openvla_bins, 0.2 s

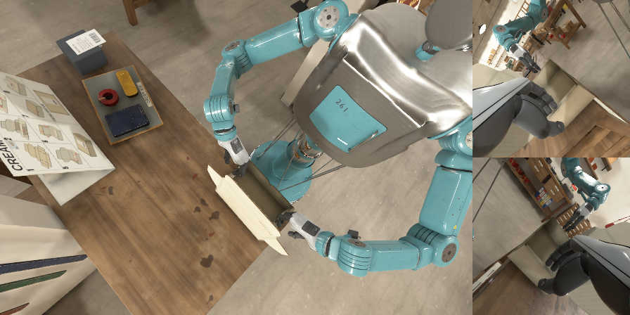R -13 28 779, -25 49 84, 68 70 -21, 28, tips 15 25 125, 21 68 125, 4 68 125. L 162 225 738, -34 38 86, 64 76 -9, 28, tips 15 -25 124, 21 -68 125, 4 -68 125. Base. Camera 822, 16 -34 -93

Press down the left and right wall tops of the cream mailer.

128 128 128 128 128 128 74 128 128 128 128 128 128 128 128 128 128 128 128 128 128 128 74 128 128 128 128 128 128 128 128 128 128 128 128
